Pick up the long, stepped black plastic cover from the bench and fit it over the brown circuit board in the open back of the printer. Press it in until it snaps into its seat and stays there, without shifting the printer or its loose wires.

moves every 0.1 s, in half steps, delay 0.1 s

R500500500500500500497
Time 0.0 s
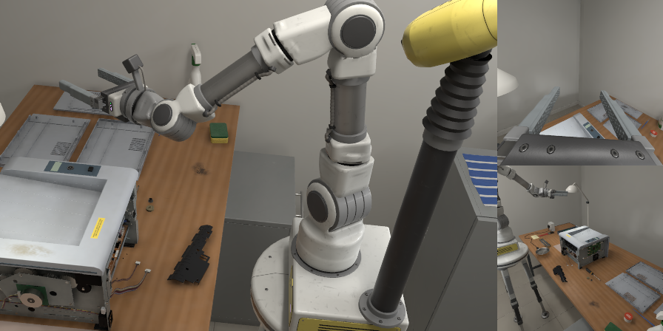C537 R425635493422507562562507578080e545582460

R503514503497494497500
R509534510494486494497
R516554514491478488500
R520570516489474483500
R518560515491478484500
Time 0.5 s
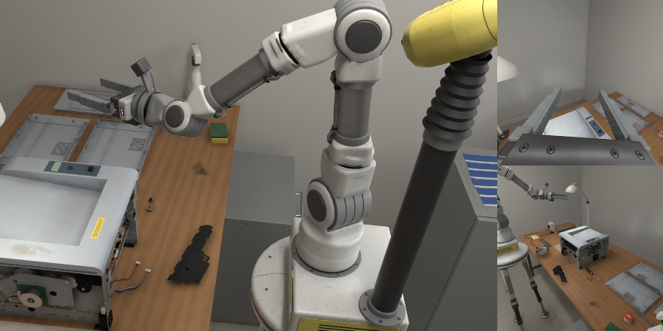C537 R428645496415516550552507585074e549581455

R512532508
hold
Re503500510
hold
hold
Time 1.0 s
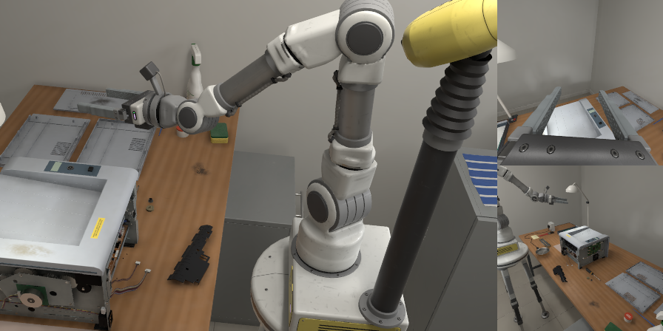C537 R430649497413521545547507588074e550581456

hold
hold
Re501500509
hold
hold
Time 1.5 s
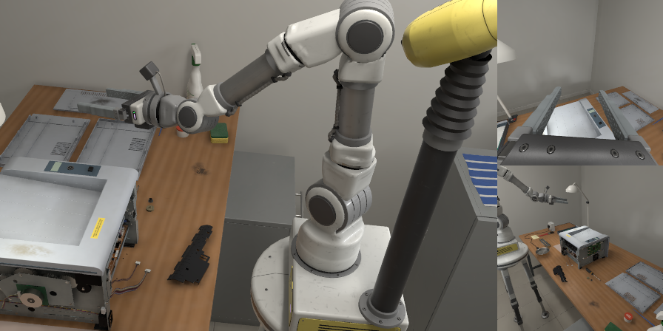C537 R430649497413521545548507588074e550581457

hold
hold
hold
Re501500509
hold
hold
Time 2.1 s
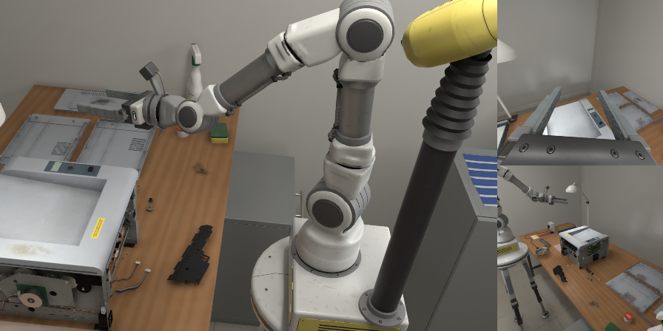C537 R430649497413520546548507588074e550581458

hold
hold
hold
Re501500509
hold
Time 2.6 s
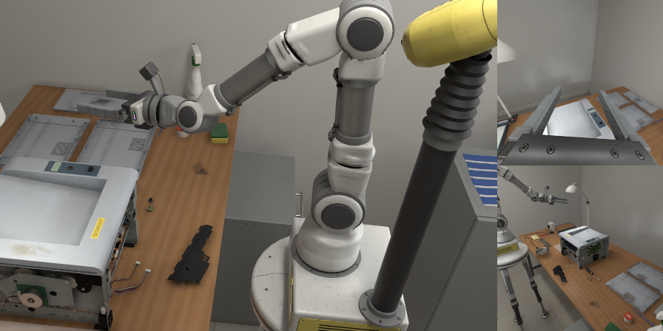C537 R430649497413520546548507588074e550581458

hold
hold
hold
Re501500509
hold
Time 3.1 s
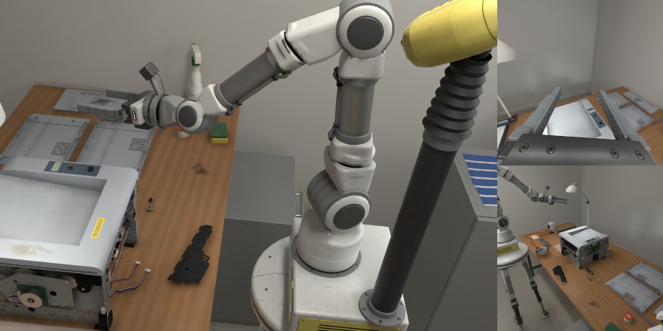C537 R430649497413520546548507588074e550581459

hold
R500502500498500499500e502500511
Re502500513
hold
R500500500500500500497e502502513
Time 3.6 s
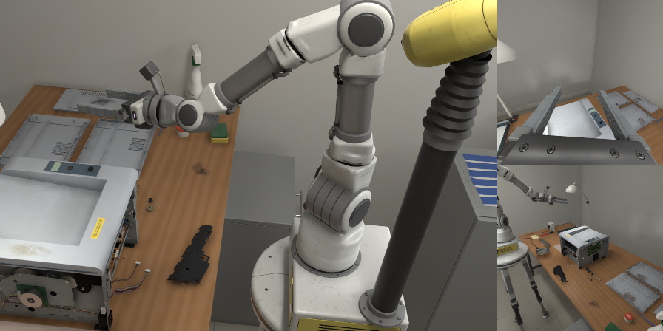C537 R430649497413521545548507588074e551581462

R506520506498492495500e505502523
R515550512494480487497e507502528
R523572519492472482500e510504542
R527580518491470478497e521514590
R529584519491470478500e534532642
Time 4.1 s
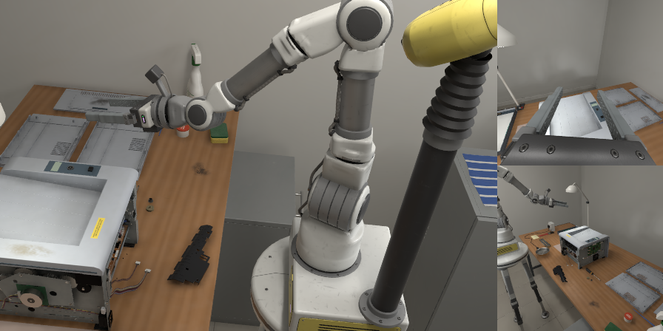C537 R433660499410531531535507593065e553583473

R528584523493470478497e543550660
R529582521495468477500e544564650
R529578519496468475497e540566625
R531578520498470476500
R531580520499470478497
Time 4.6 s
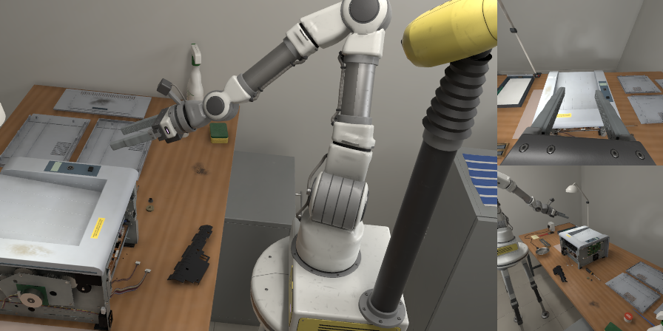C537 R441681504414550504509507599059e563598509

R531580520500470477500
R531580522500470477500
R531578520502470477500
R533578520504470478500
R532578522506470477500
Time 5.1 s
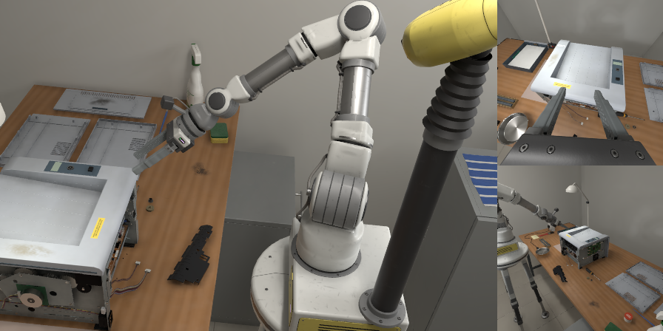C537 R449702510427566483483507598056e565612524

R532578522506470477500
R532578522508470477500e476540532
R534576525510470478500
R534576525510470478500
R534576525512470479500
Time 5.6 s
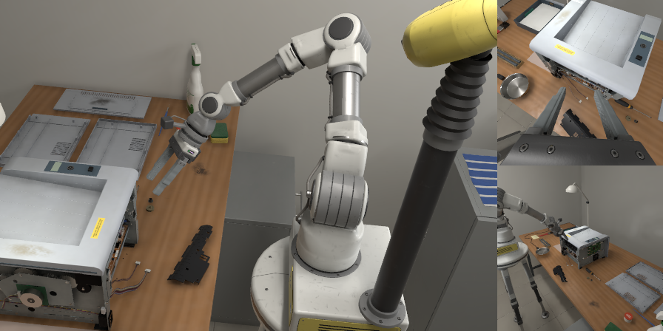C537 R457722516449581470458507591056e558622532

R534578525513470481500
R533578527513470481500
R535576527513470481500
R534576529515470482500
R532576529517470483500
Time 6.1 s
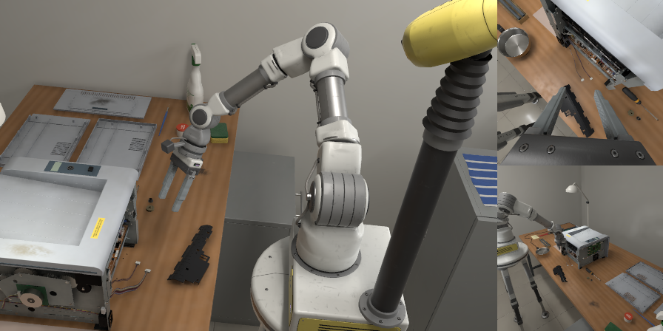C537 R466743523472591469436506576056e547630537

R532576529519470483500
R532576529520470486500e462534510
R534574529519470488500e472542513
R533576531519470488500e474546514
R529574532521470488500e471546511
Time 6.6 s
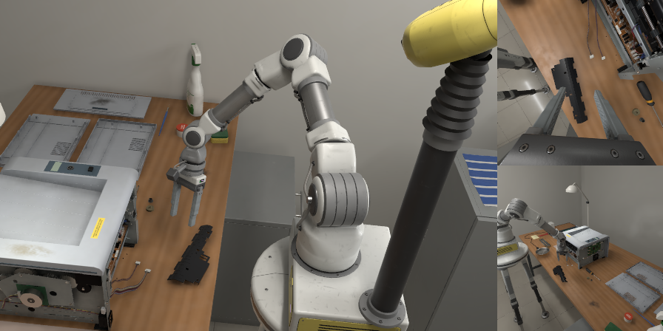C537 R475763531492597479418505557056e538640540

R530572530520470490500e475546510
R528566529520472492500e480542508
R524556523517478493500e482530504
R515540516512484496500e484526503
R509524512508490496500e497516503
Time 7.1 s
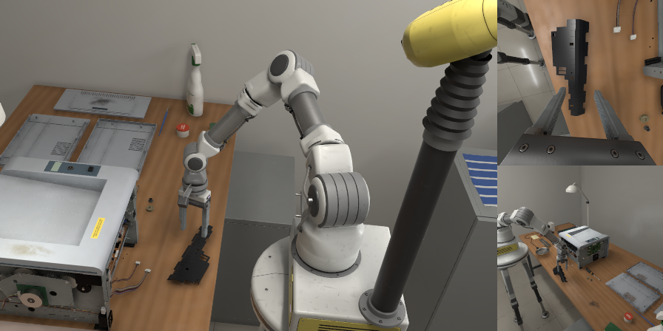C537 R482780537502600495407504536056e533650542

R506514506505494498500e504520506
R503508503504496499500e507512505
R501504503e506502502
hold
hold
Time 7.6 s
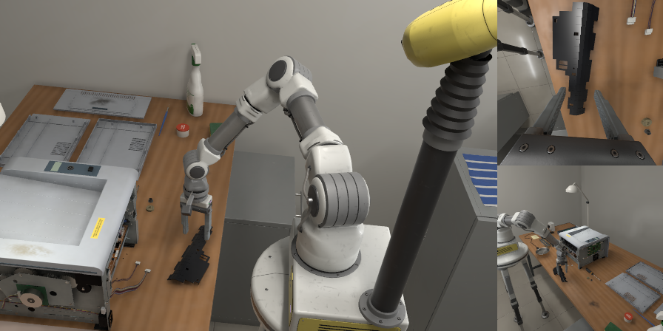C537 R483783539503600499405504532056e534653543

hold
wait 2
R504514495
R508528490
R507534492
R505530498
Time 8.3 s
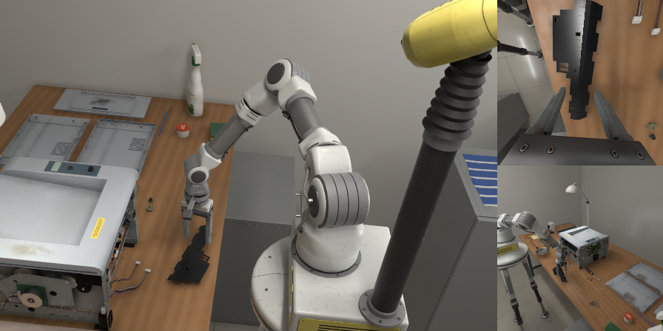C537 R484787538504600499405504532056e533656543

R503522499
R500514500
R500508500
R500506500
hold
